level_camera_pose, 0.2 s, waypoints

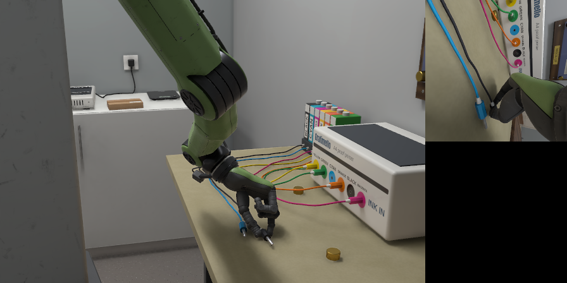R 103 447 867, 17 74 -66, 96 2 27, 3, tips 15 34 124, 16 60 126, 6 44 69, -10 40 61. Base. Camera 461, 0 28 96, 100 1 0
R526612467517574434596502527003t500500500i500500500m500500500r500500500 B500500500

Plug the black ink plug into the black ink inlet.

R526608467519572434596501529000t501511497i501488496m500500497r500500498
